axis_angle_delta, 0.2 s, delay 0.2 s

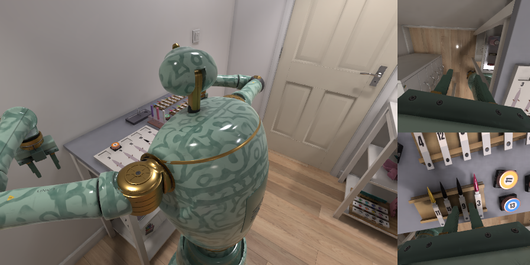R 378 -408 37, -1 1 -100, 0 -100 -1, 24. L 547 313 81, 0 0 -100, -19 -98 0, 50. Base. Camera -169 420 625, 44 -68 -59, -82 -57 3

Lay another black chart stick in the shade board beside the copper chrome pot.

right position: -0.1 0.0 -1.1; rotation: 0.16 -0.99 0.03 0.1
left position: 0.0 0.0 0.0
base: 0.0 0.0 0.0
